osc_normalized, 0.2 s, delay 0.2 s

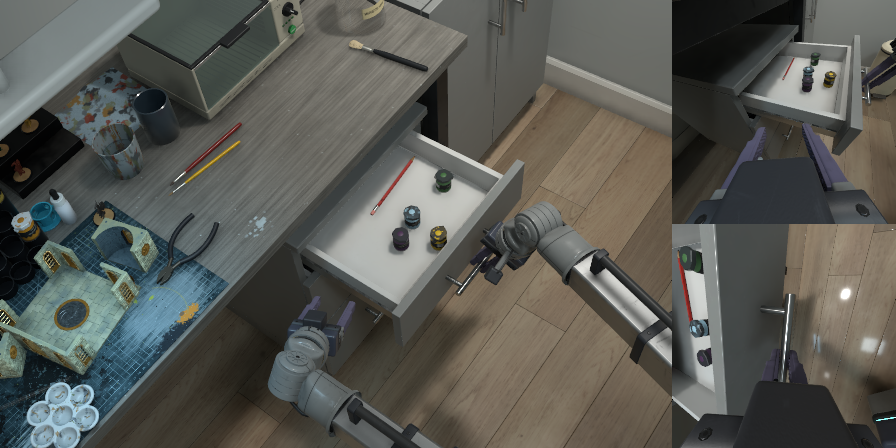R 697 187 18, 31 31 -90, -64 -64 -44, 12. L 610 471 99, 78 -29 -56, -34 -94 0, 52. Camera -120 398 1356, 58 3 -81, -11 -99 -12

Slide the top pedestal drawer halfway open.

[0.000, 0.000, 0.000, 0.000, 0.000, 0.000, 0.11, 0.054, -0.066, -0.007, -0.004, 0.015, 0.096, -0.37]
